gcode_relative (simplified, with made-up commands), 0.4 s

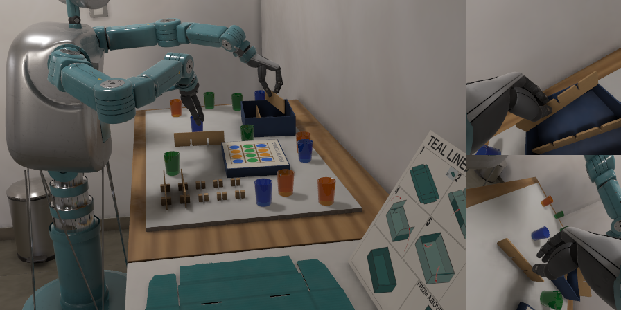R 436 -184 96, 30 -2 -96, 9 100 0, 15, tips 15 31 124, 21 61 125, 4 62 126. L 699 -20 121, 8 -24 -97, -100 -7 -6, 0, tips 15 -39 124, 20 -53 125, 4 -53 125. Base. Camera 317 -1926 613, 12 93 -34, 99 -14 -3

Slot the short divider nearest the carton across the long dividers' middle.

T1 G91 G1 X0.3 Y0.1 Z-17.9 A0.0 B0.0 C0.0 S15.5
T2 G91 G1 X2.5 Y-0.1 Z-23.1 A0.4 B-0.1 C-5.1 S0.0
